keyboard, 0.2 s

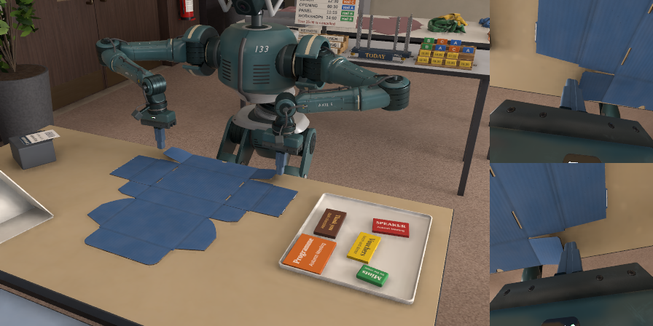R -288 667 1473, 2 100 -1, -90 2 43, 0. L 101 669 1286, -5 100 0, -90 -5 43, 0. Base. Camera 709, 0 45 89, 100 1 0

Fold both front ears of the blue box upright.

R> d1 f19 k1 l1 L> a1 f18 i1 j1
